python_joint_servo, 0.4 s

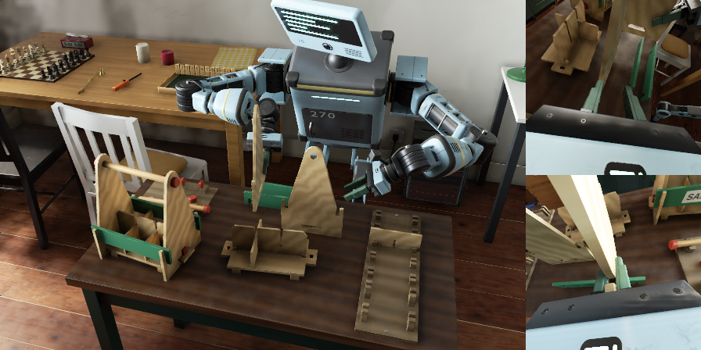R joints 124 53 -90 138 -142 81 84, 526 -176 144, 79 9 -60, 11 -99 -1, 9. L joints 107 45 -66 93 -66 60 -43, 588 110 150, 11 -80 -58, -99 -14 0, 36. Torso joints 315. Base. Camera 1784 204 1010, -79 -24 -56, -27 96 -2
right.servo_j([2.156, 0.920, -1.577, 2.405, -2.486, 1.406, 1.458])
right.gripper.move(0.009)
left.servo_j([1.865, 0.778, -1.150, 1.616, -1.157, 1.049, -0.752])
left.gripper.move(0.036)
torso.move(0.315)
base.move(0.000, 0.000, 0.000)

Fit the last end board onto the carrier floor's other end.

right.servo_j([2.156, 0.921, -1.577, 2.408, -2.490, 1.407, 1.460])
right.gripper.move(0.000)
left.servo_j([1.823, 0.655, -1.131, 1.318, -1.075, 1.219, -1.080])
